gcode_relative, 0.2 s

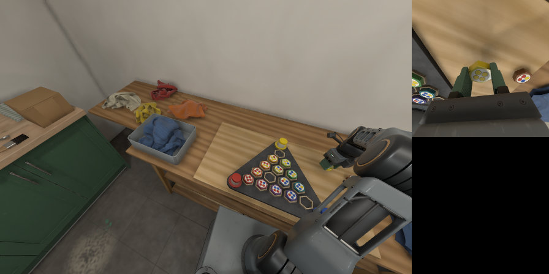R 510 -225 68, -1 0 -100, 48 -88 0, 38. Base. Camera 12 195 635, 60 23 -76, 36 -93 0

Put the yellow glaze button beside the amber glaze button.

G91 G1 X3.6 Y45.8 Z9.7 A-0.3 B-0.1 C-7.1 S32.0
